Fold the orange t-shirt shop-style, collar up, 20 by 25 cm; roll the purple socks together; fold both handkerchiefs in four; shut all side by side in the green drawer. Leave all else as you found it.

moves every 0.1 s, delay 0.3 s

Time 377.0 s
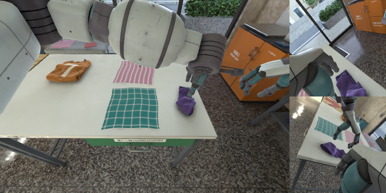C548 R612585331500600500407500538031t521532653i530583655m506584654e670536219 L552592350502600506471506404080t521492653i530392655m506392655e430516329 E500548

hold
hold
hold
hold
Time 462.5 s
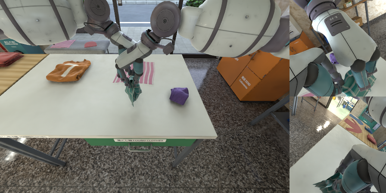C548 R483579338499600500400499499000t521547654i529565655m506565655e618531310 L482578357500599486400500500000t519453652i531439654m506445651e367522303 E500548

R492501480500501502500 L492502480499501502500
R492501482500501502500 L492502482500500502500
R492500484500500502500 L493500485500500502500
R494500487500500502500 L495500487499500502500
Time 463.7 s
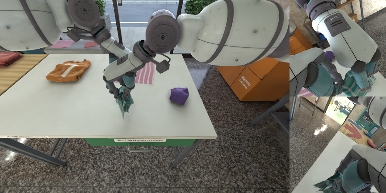C548 R476580322493600500400493500000t521547654i529565655m506565655e617531311 L476578341493599486400493501000t519453652i531439654m506445651e358520294 E500548

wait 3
R502503500500500502500 L502504500500501501500
R504507500500500503500 L504507501500501503500e507494506
R507510500500500504500 L507510501500501505500
R509512500500500505500 L509511501500501505500
R509513500500500506500e518514487 L509513501500501506500
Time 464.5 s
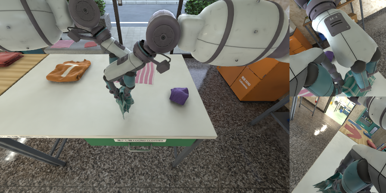C548 R476580322492600500400492500000t521547654i529565655m506565655e618531310 L476579341493599486400493501000t519453652i531439654m506445651e359520294 E500548

R509514500500500506500 L509513502501501506500
R510513500500500506500 L510512501501501506500
R511513499500500506500 L510513501500500506500
R512512500500500506500 L511512501500500505500
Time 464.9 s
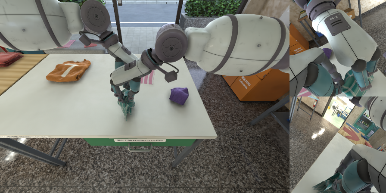C548 R479585322485599500401485500000t521547654i529565655m506565655e624537306 L479584342485598486401485502000t519453652i531439654m506445651e364518299 E500548

R512512500500500505500 L512511501501501505500
R512511500500501505500 L512511500501501505500
R513511500500501505500 L513511500500501505500
R513511500500500505500 L513511500500501504500e519495512
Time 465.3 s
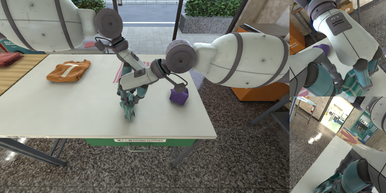C548 R483591322477597500403477500000t521547654i529565655m506565655e631545300 L483589342477596486403477503000t519453652i531439655m506445651e371517305 E500548

R513511500500500504500 L513511500500501504500e518495511
R513511500500500504500 L513510500501501505500
R513511500500500505500 L512511500501501505500
R513511500500500505500 L512510501500501504500
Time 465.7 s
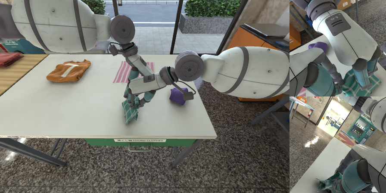C548 R488596322469595500405469500000t521547654i529565655m506565655e637551293 L488594342470594487405470504000t519453652i531439655m506445651e379516310 E500548

R514511500500500504500 L513510500500500504500
R513510500500500504500 L513510500501500504500
R513509500500500504500e511507484 L513510500501501504500
R514509499499500504500e510506484 L513510500500501503500e520499509
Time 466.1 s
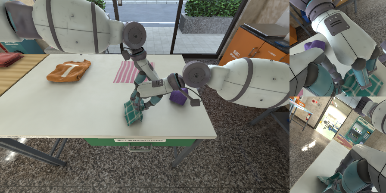C548 R493600322463593500407463500000t521547654i529565655m506565655e643556285 L493599342463592487407464505000t519453652i531439655m506445651e387515315 E500548

R515509500500500503500 L513509500500501503500
R515509500500500503500 L514507501500501503500
R514509499500500503500 L514508500500500503500
R514508499500500503500 L514509500500500503500
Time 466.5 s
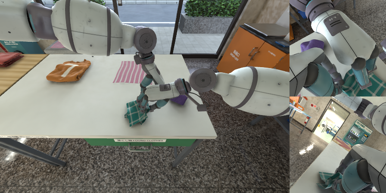C548 R498604322457591500409457500000t521547654i529565655m505566655e647560278 L499603342458590488409458506000t519453652i531439655m506445651e395515319 E500548

R514508500500500502500 L514508500501501503500
R513508500500500502500 L513507500501501502500e519498506
R512507500500500502500 L512506500500501502500
R510505500500500502500 L509505501500500502500
